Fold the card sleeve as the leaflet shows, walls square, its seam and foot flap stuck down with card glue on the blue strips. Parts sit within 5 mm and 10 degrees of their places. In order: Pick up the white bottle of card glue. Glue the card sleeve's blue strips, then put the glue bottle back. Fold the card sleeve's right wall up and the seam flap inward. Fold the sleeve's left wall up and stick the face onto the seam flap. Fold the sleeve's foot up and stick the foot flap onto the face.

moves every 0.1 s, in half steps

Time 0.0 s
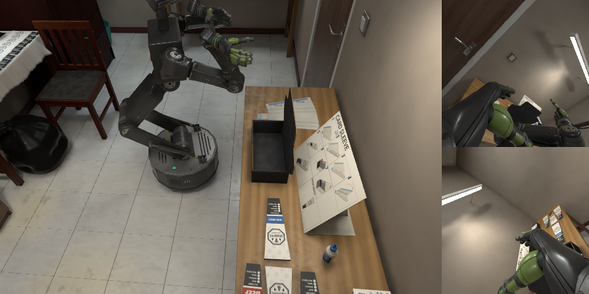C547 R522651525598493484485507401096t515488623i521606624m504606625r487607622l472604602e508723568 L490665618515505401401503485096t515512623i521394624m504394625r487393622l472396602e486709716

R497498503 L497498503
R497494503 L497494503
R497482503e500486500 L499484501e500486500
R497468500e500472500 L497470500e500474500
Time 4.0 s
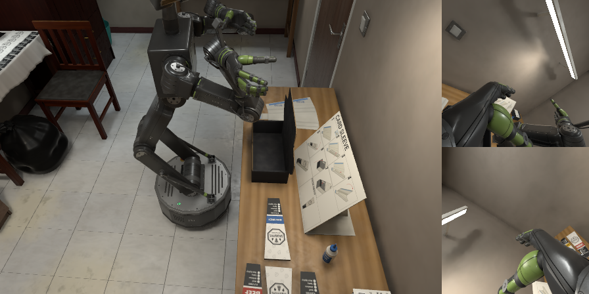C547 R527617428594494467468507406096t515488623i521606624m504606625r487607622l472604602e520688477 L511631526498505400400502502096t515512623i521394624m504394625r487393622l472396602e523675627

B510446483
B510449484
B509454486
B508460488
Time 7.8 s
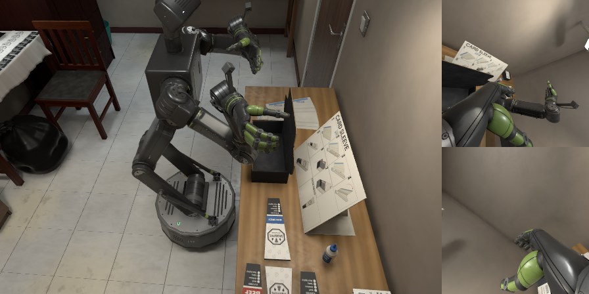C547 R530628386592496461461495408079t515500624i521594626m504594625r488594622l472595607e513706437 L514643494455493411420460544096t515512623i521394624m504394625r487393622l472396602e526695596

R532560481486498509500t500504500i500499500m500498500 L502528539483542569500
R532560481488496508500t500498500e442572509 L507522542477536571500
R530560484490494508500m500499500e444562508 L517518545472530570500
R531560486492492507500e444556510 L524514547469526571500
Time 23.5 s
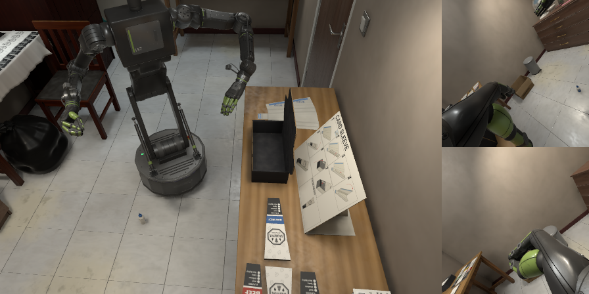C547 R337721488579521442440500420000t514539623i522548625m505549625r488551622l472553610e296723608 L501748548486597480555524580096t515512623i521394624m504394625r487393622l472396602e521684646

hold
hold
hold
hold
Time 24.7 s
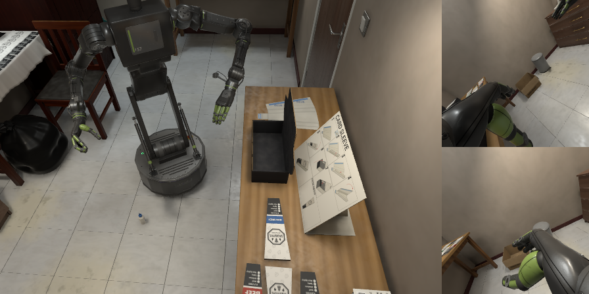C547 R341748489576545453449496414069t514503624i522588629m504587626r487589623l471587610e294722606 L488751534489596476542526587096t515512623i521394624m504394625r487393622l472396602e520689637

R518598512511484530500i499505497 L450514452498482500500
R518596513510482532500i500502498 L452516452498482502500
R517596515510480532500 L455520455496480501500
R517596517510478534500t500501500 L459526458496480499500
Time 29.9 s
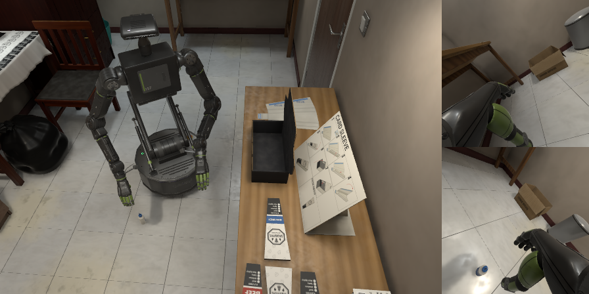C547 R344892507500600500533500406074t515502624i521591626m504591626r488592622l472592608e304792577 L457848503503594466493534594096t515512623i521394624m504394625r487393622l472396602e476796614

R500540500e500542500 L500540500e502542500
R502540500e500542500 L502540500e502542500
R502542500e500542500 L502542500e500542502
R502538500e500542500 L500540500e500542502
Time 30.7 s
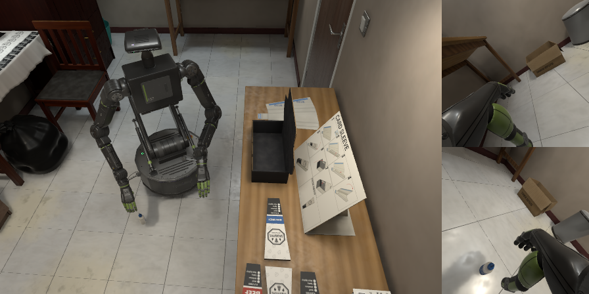C547 R344911507500600500534500406074t515502624i521591626m504591626r488592622l472592608e304811577 L457866503503594466493534594096t515512623i521394624m504394625r487393622l472396602e476814614

R500538500e500540502 L500538500e502540500
R500540500e500542500 L500540500e500540500
R500538500e498540500 L502540500e500542500
R502540500e500542500 L500542500e500542502
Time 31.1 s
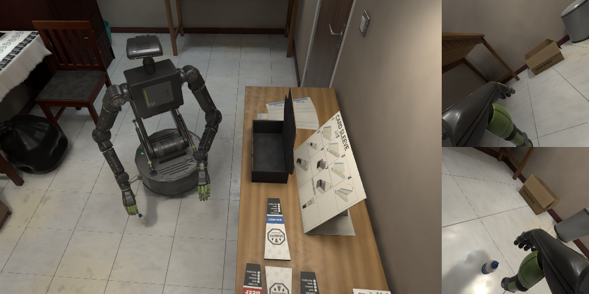C547 R344919507500600500534500406074t515502624i521591626m504591626r488592622l472592608e304820577 L457875503503594466493534594096t515512623i521394624m504394625r487393622l472396602e476823614

R500540500e500542502 L500540500e500542500
R500538500e498542502 L500538500e502542500
R500532500e494540501 L502534500e504542501
R500528500e492534501 L502530500e506538501
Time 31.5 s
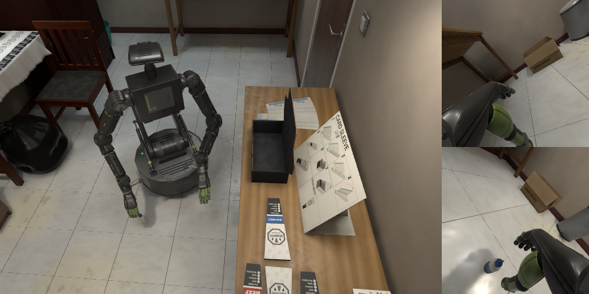C547 R344928507500600500533500406074t515502624i521591626m504591626r488592622l472592608e304828577 L457883503503594466493534594096t515512623i521394624m504394625r487393622l472396602e476832615

R500522500e496526501 L502524500e504528501
R502514500e500516500 L500516500e500516500
R500508500e502508500 L500508498e500508500
Re502504500
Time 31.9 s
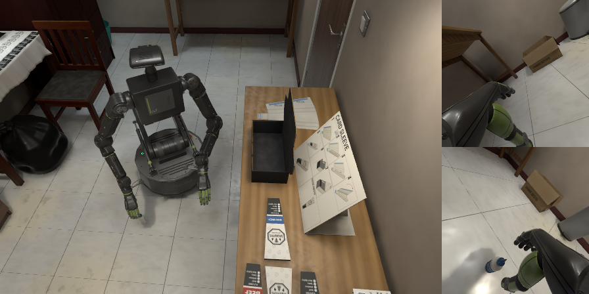C547 R344931507500600500534500406074t515502624i521591626m504591626r488592622l472592608e303832577 L457886503503594466493534594096t515512623i521394624m504394625r487393622l472396602e477837615

R500500500
hold
hold
R504516499t500507501i500496500m500495500r500495500l500495501
R509532498
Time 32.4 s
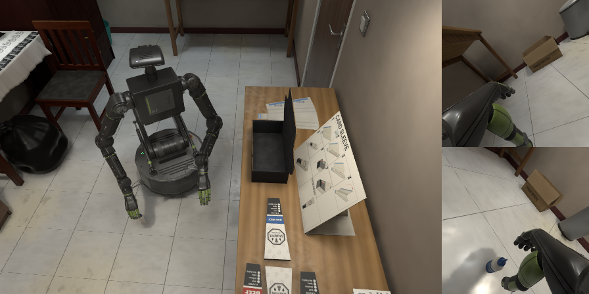C547 R345933507500600500533500406069t515505624i521589626m504589626r488590622l473589609e304833577 L457886502503594466493534594096t515512623i521394624m504394625r487393622l472396602e476837614

R509546498t500506500i500496500r500495500l500495501
R507550497i500496500m500495500r500495500l500499499
R504552499502498500500t500502500i500496500m500495500r500495500l499502499
R502550500t500504500i500496500m500495500r500495500l499503498
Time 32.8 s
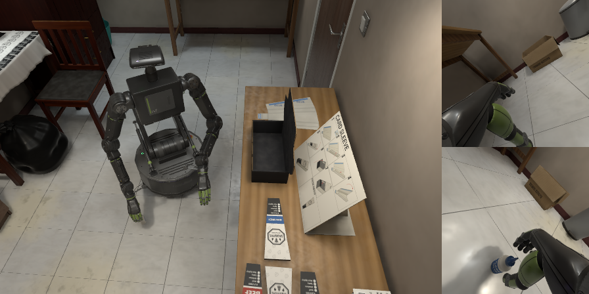C547 R346942507500600500534500406060t515509624i521585626m504584626r488584622l474582611e314838573 L457886503503594466493534594096t515512623i521394624m504394625r487393622l472396602e476837614

R502550500t500504500i500496500m500494500r500495500l499504498
R502548500t500504500i500496500m500494500r500495500l499504498
R502540500t500504500i500495500m500494500r500495500l499508498
R500530502t500504500i500495500m500494500r500495500
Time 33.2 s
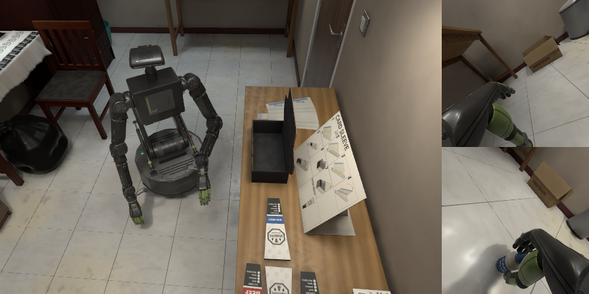C547 R346953506501600500534500406048t515514625i521579626m504576626r488578622l473586610e327841567 L457886502503594466493534594096t515512623i521394624m504394625r487393622l472396602e476837614

R500516502t500504500i500495500m500494500r500495500
Rt500504500i500495500m500494500r500495500
Rt500504500i500495500m500494500r500495500
Rt500504500i500494500m500494500r500495500
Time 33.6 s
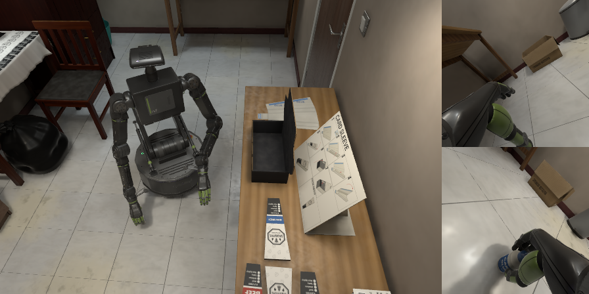C547 R346955507500600500534500406037t515519625i521573626m504569626r488571622l472590609e331841564 L457886502503594466493534594096t515512623i521394624m504394625r487393622l472396602e476837614

Rt500504500i500494500m500494500r500495500
Rt500499500i500494500m500499499r500495500
Rt500499500i500494500r500495500
Ri500494500r500495500
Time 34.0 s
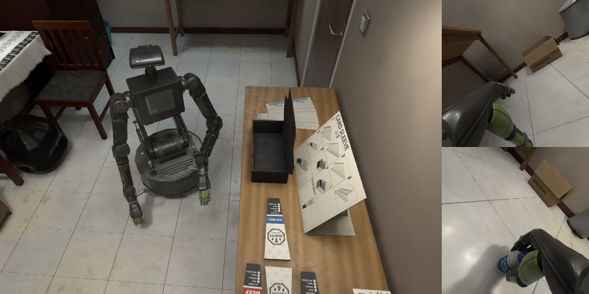C547 R346955507500600500534500406035t515517625i521567626m504567625r488565622l472590609e331841564 L457886502503594466493534594096t515512623i521394624m504394625r487393622l472396602e476837614

Rt500505499i500498499m500497499r500495500
Rt501512498i500497498m500496499
Rt501516497i500496498m500495499
Rt501514498i500494499
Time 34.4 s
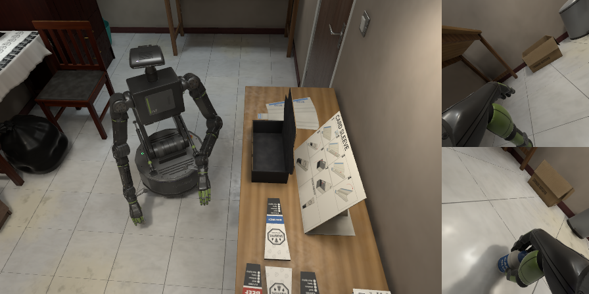C547 R346955507500600500534500406031t515520624i521567625m504567625r488561622l472590609e331841564 L457886502503594466493534594096t515512623i521394624m504394625r487393622l472396602e476837614

Rt501512498
hold
R500500500i500493498
hold
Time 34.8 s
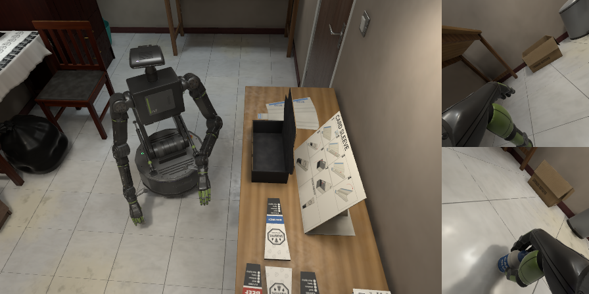C547 R346955507500600500534500406031t515520624i521566626m504567625r488561622l472590609e331841564 L457886502503594466493534594096t515512623i521394624m504394625r487393622l472396602e476837614

hold
Rt500511498
R502496500e504498499 L502496500
R502490500e504492499 L502490500
R500484498e502484498 L500484500e500484502
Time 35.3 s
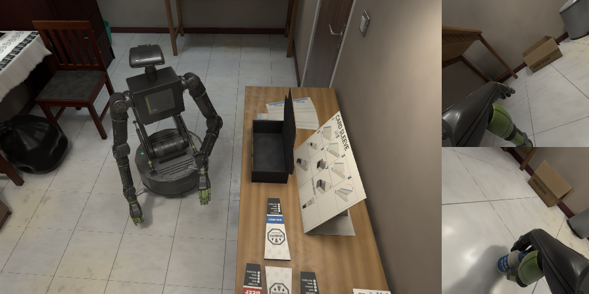C547 R346954507500600500534500406031t515520624i521566625m504567625r488561622l472590609e332840564 L457885503503594466493534594096t515512623i521394624m504394625r487393622l472396602e477836614

R500476498e502478498 L500476500e500478502
R500468500e500470502 L500470500e500470502
R500462500t500513498m501494498e500464502 L500464500e500464500
R500456500t500515497i499492498e493460505 L500460500e500462500
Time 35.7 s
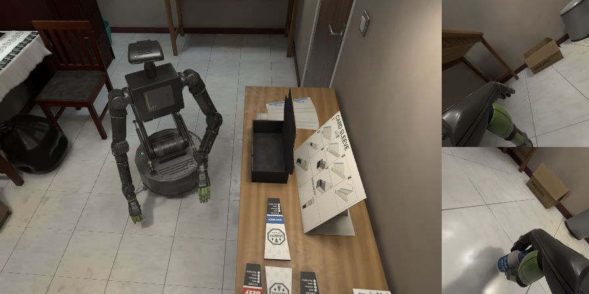C547 R346947506500600500534500406031t515520624i521566625m504566625r488561622l472590609e332834564 L457878503503594466493534594096t515512623i521394624m504394625r487393622l472396602e477830614

R500450500t501517497i499491498m500493498e486458510 L502452500e502458500
R500446502e479456516 L502448500e504456501
R500450502e486458510 L500450500e502456500
R502454500i500491497m501493497e495458503 L500456500e500458500
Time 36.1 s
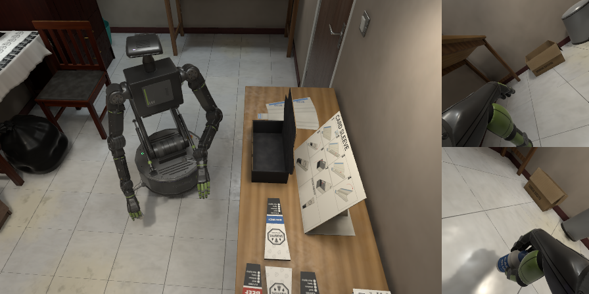C547 R346936507500600500534500406030t515521624i521567626m503567626r488561622l472590609e328825567 L457867503503594466493534594096t515512623i521394624m504394625r487393622l472396602e477820615

R500458500e500458498 L500458500e500458500
R500458500e502458498 L502460500e500458500
R500458500e502458498 L502458500e500458500
R500456500e500458500 L502458500e500458500
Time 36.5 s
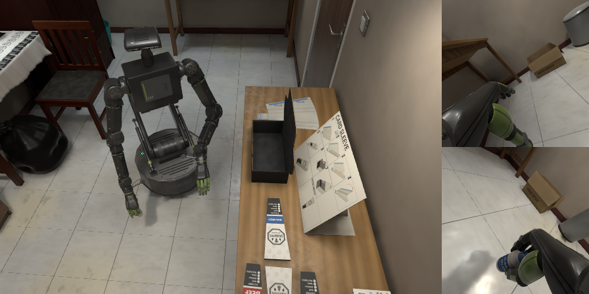C547 R346927506500600500534500406030t515521625i521566625m504566625r488561622l472590609e328816567 L457858503503594466493534594096t515512623i521394624m504394625r487393622l472396602e477811615

R500456500e498458502 L500456500e500458500
R500458500e500460500 L500460500e500460500
R500456500e498460502 L500458500e500460500
R500456500e500458500 L500458500e500460500
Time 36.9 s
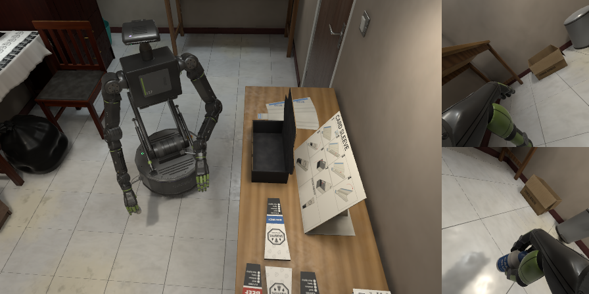C547 R346918506500600500534500406030t515521625i521566625m504566625r488561622l472590609e328807567 L457849503503594466493534594096t515512623i521394624m504394625r487393622l472396602e477802615

R500458500e503458496 L500458500e500458502
R502456500e500458500 L502458500e500458500
R500456500e500458500 L502458500e500458502
R498458502e502458498 L502458500e500458500
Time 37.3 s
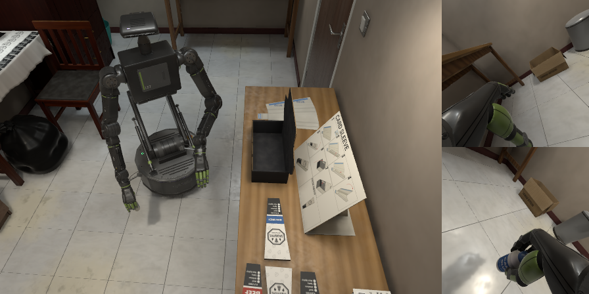C547 R346909506500600500534500406030t515521625i521566625m504566625r488561622l472590609e328798567 L457840503503594466493534594096t515512623i521394624m504394625r487393622l472396602e477793615

R502456498e498458500 L500456502e500458500
R502456500e498458502 L500456500e500460500
R500458500e500458500 L500458500e500460500
R500458500e502460498 L500460500e500460500
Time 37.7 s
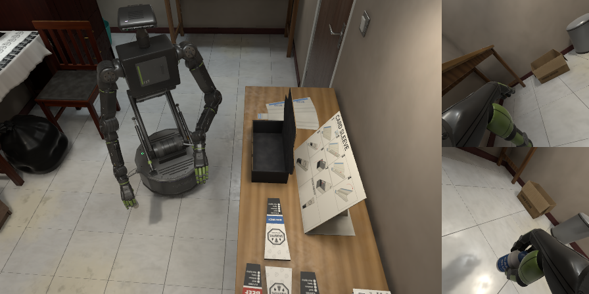C547 R346900506500600500534500406030t515521625i521566625m504566625r488561622l472590609e328789567 L457831503503594466493534594096t515512623i521394624m504394625r487393622l472396602e477784615

R500458500e502460498 L502460500e500460500
R500456502e498458502 L502456500e502458500
R500456500e500458500 L500458502e500458500
R500456500e498458502 L500456500e500458500
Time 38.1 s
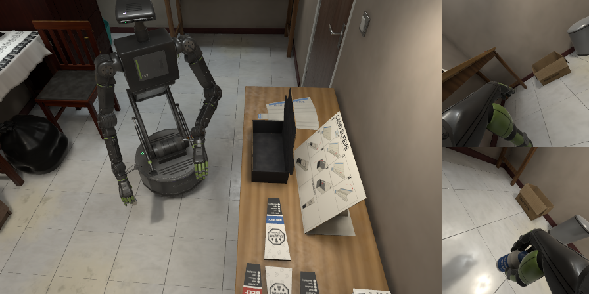C547 R346891506500600500534500406030t515521625i521566625m504566625r488561622l472590609e328780567 L457822503503594466493534594096t515512623i521394624m504394625r487393622l472396602e477775615

R502458500e500460500 L500458500e500460500
R500460502e502460498 L500458500e500460500
R500458500e502460498 L500460502e500460502
R500456500e498458500 L500458502e500460502
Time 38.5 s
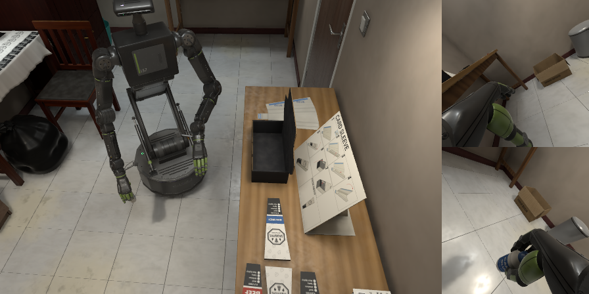C547 R346882506500600500534500406030t515521625i521566625m504566625r488561622l472590609e328771567 L457813503503594466493534594096t515512623i521394624m504394625r487393622l472396602e477767615

R500456500e498458502 L502456500e500458500
R500458500e500460500 L502458500e500458500
R502458500e502460500 L502458500e500460500
R502456500e498460502 L500458502e500460500
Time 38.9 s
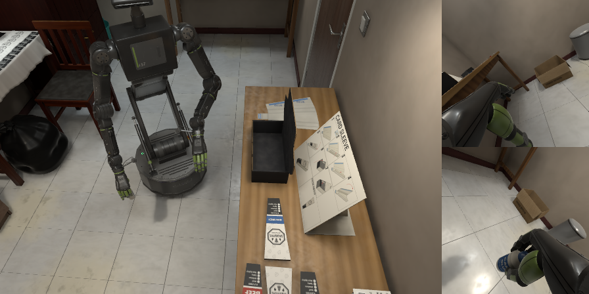C547 R346873506500600500534500406030t515521625i521566625m504566625r488561622l472590609e328762567 L457804502503594466493534594096t515512623i521394624m504394625r487393622l472396602e477758615

R500456502e498458502 L500458502e500458500
R498458502e502458498 L502458502e500458500
R500458500e505458497 L502458500e500458500
R502456500e498458500 L500456500e500458500
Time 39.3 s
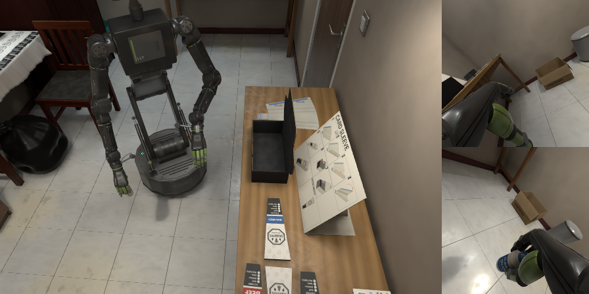C547 R346865506500600500534500406030t515521625i521566625m504566625r488561622l472590609e328753567 L457796502503594466493534594096t515512623i521394624m504394625r487393622l472396602e477749615

R502456502e498458502 L500456500e500460500
R500460502e507458497 L500460502e498460500
R500466500e521460486 L500468502e496460501
R500474500e526464480 L500474502e496466501
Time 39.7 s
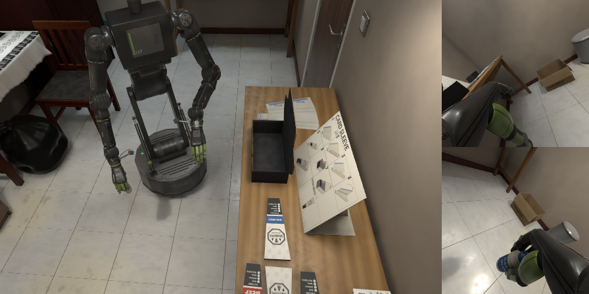C547 R346857506500600500534500406030t515521625i521566625m504566625r488561622l472590609e330745565 L457788502503594466493534594096t515512623i521394624m504394625r487393622l472396602e477740615

R502480500e514476488 L500480502e498476500
R500486502e502488498 L500486502e500488500
Rt502516496i499492498m500492497e498496502
hold
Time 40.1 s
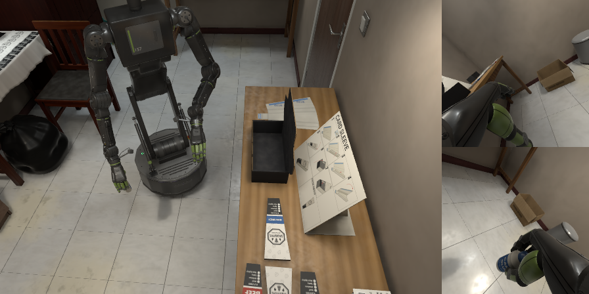C547 R346855506500600501534500406030t516521624i521566625m504566625r488561622l472590609e332741564 L457786502503594466493534594096t515512623i521394624m504394625r487393622l472396602e476737615

hold
hold
R507478497 L504488503
R513458496 L503478507500502500500
